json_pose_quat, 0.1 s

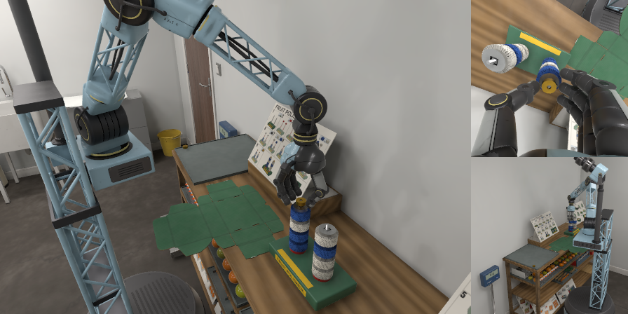R 451 -559 237, -1 0 -100, -20 98 0, 35, tips 0 -30 176, 30 27 178, 0 28 178, -30 28 178. Base. Camera -86 -1053 740, 48 75 -45, 83 -56 -5
{"arm": {"position": [0.451, -0.559, 0.237], "rotation": [0.003, 0.099, -0.995, 0.001], "gripper": 0.035, "thumb": [0.000, -0.030, 0.176], "index": [0.030, 0.027, 0.178], "middle": [0.000, 0.028, 0.178], "ring": [-0.030, 0.028, 0.178]}, "base": [0.000, 0.000, 0.000]}

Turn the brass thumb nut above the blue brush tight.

{"arm": {"rotation": [0.003, 0.094, -0.996, 0.001], "gripper": 0.031, "thumb": [0.000, -0.028, 0.176], "index": [0.030, 0.024, 0.178], "middle": [0.000, 0.025, 0.178], "ring": [-0.030, 0.025, 0.178]}}
